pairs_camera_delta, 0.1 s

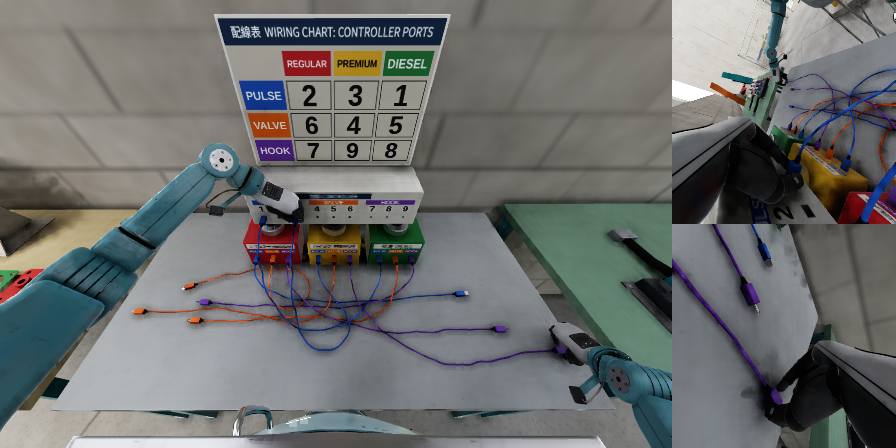R 590 325 584, 42 62 66, -3 -72 69, 11, tips 15 29 124, 15 65 125, 7 44 74. L -111 -15 597, 15 39 91, -96 -16 23, 5, tips 20 -34 124, 15 -63 126, 7 -45 63. Base. Head 0 46. Camera 663, 0 -69 -72

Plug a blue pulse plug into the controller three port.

R: position x=+0 y=+1 z=+1 grip=-6 thumb thumb_x=+0 thumb_y=+5 thumb_z=+0 index index_x=+0 index_y=-5 index_z=+0 middle middle_x=+0 middle_y=+0 middle_z=-1 | L: position x=-1 y=-7 z=-24 rotation rx=-0.1 ry=+0.0 rz=+0.0 grip=+10 thumb thumb_x=-3 thumb_y=+9 thumb_z=+1 index index_x=+0 index_y=-8 index_z=-1 middle middle_x=+0 middle_y=+0 middle_z=+2 | base forward=+0 left=+0 turn_left=+0.0
